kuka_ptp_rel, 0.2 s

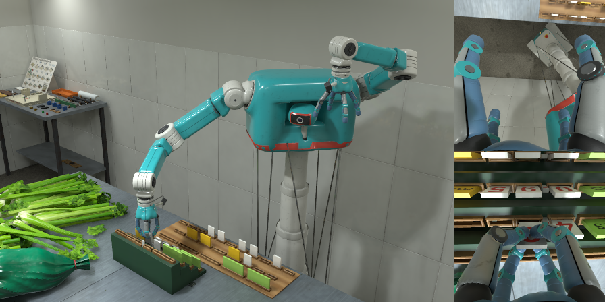R joints -9 56 5 77 59 -76 -13, 283 -643 130, 5 1 -100, 100 -6 5, 4, tips 0 -9 122, 10 0 122, 0 8 123, -8 0 123. L joints 114 27 -69 73 -67 103 -15, 419 -2 621, 0 0 -100, 0 -100 0, 126, tips 0 73 123, 73 0 123, 0 -73 123, -73 0 123. Torso joints 657. Base. Camera 1857 -574 1063, -92 13 -36, 14 99 1

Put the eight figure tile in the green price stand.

R: PTP_REL {A1 0.63, A2 -0.74, A3 -0.73, A4 -1.55, A5 -0.48, A6 1.03, A7 -0.71}
R: GRIP(0.0)
L: PTP_REL {A1 0.02, A2 0.02, A3 0.02, A4 0.09, A5 0.02, A6 -0.01, A7 0.09}
